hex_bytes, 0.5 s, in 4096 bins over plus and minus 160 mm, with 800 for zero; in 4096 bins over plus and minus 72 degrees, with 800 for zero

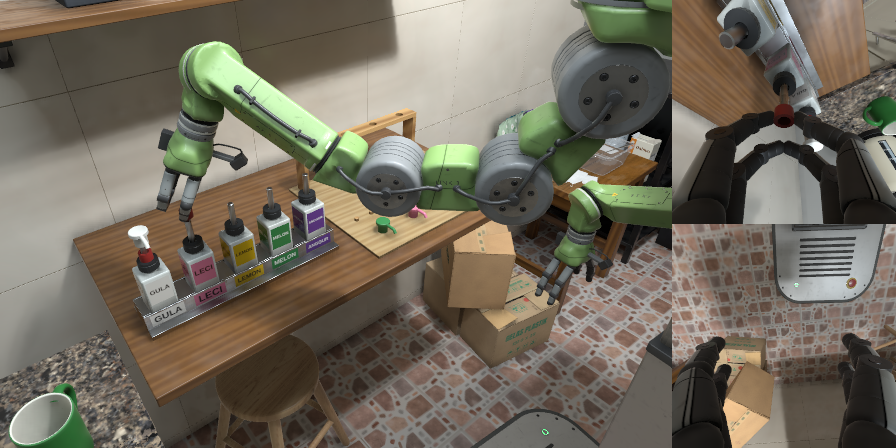R 552 871 928, 0 100 0, -85 0 -53, 126, tips 18 -74 147, 18 74 147, -18 74 147, -18 -74 147. L -294 460 711, -41 91 -2, 4 -1 -100, 16, tips 18 16 146, 18 -16 146, -18 -6 142, -18 6 142. Base. Camera 1584, -2 58 81, 100 3 0

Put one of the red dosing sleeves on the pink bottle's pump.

8008008008008008000008008008008008008008008008008008008008427F68B37F37FD806FD7800800800800800800800800800800800800800800800
